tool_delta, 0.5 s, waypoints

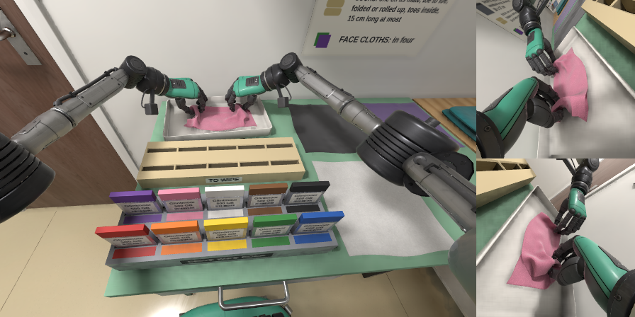R 13 393 561, -22 93 30, -97 -22 -1, 14, tips 15 33 124, 21 61 125, 4 62 125, -13 61 122, -28 64 109. L -130 392 540, 10 93 35, -93 21 -30, 16, tips 15 -31 124, 21 -62 126, 4 -62 126, -13 -63 121, -28 -65 109. Base. Head -10 38. Camera 1218, 3 76 64, 100 -4 0

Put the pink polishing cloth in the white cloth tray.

R497491496500499500518t500491500i500509500m500509500r500509500l501509500 L496506498499500500516t500508500i500492500m500492500r500492500l500492500 B500501500 E499500
